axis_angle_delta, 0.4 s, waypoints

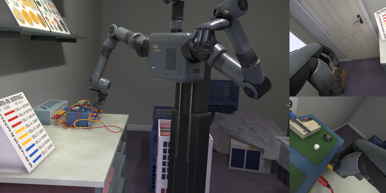R 85 -667 877, 6 -8 -100, -51 -86 4, 0, tips 37 65 100, 25 44 64, 6 40 65, -13 37 59. L 389 443 1298, 20 -3 -98, -97 11 -20, 10, tips 18 -28 107, 26 -65 109, 6 -44 75, -13 -40 67. Base. Camera 1234 1111 1307, -66 -74 -16, -75 66 4

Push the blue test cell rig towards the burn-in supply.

right position: -1.0 1.2 0.3; rotation: 0.53 -0.05 0.84 1.2; thumb: 0.3 0.4 -0.1; index: 0.0 -0.2 0.1; middle: 0.0 0.0 0.0; ring: 0.0 0.0 0.1
left position: 0.3 -0.3 0.0; rotation: 0.67 0.74 0.01 0.2; gripper: 1.0; thumb: 0.0 0.0 -0.1; index: 0.0 -0.1 0.0; middle: 0.0 0.0 0.0; ring: 0.0 -0.1 0.0
base: 0.0 0.0 0.2
